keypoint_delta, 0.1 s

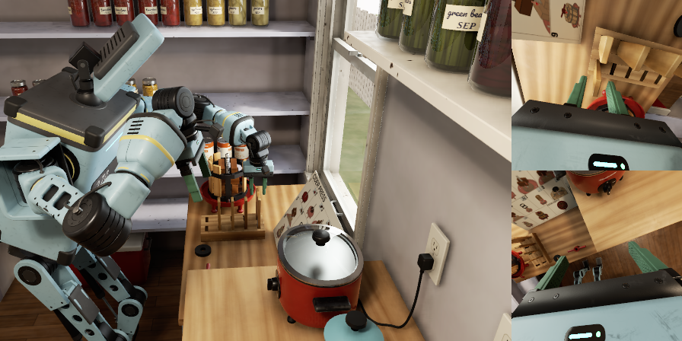R -125 514 924, 26 97 -2, -7 0 -100, 110. L 17 843 1461, 0 100 -1, -100 0 -8, 36. Base. Camera 1004, 0 46 89, 100 -1 0

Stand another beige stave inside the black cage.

R500500500 L500502500536500503464500497 B500500500
